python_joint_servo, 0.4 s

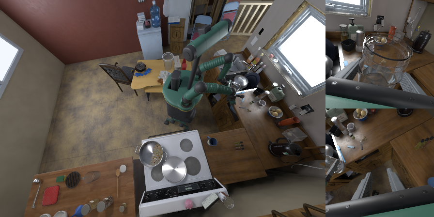R joints 53 13 76 116 -23 34 18, 509 -69 467, 45 17 -88, 30 -95 -3, 40. L joints 16 45 2 134 -14 -64 -1, 574 265 288, 91 1 -42, 1 -100 -1, 91. Torso joints 927. Base. Camera 102 -781 1528, -21 34 -92, 91 40 -7
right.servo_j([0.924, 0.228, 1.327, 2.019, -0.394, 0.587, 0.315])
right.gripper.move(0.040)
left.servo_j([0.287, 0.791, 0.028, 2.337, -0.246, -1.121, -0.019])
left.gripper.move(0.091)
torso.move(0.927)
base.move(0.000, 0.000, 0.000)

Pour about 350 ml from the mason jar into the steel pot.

right.servo_j([0.974, 0.214, 1.364, 2.032, -0.367, 0.580, 0.288])
left.servo_j([0.283, 0.781, 0.029, 2.351, -0.240, -1.128, -0.025])
left.gripper.move(0.081)
base.move(-0.020, -0.014, -0.037)
